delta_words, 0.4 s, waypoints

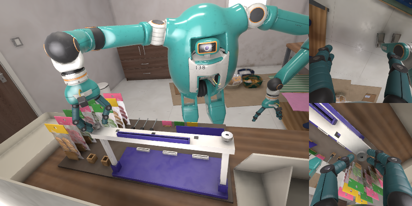R -236 277 389, -2 100 0, -89 -2 -45, 30, tips 0 -24 146, 12 23 147, -12 23 147. L 590 709 785, 0 100 0, -100 0 2, 126, tips 0 75 145, 12 -74 147, -12 -74 147. Base. Camera 1298, -9 52 85, 98 18 0

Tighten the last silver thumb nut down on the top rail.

R left 1 away 1 tipaway 1 ccw 50 open 1t500500500i500501500m500501500 L right 0
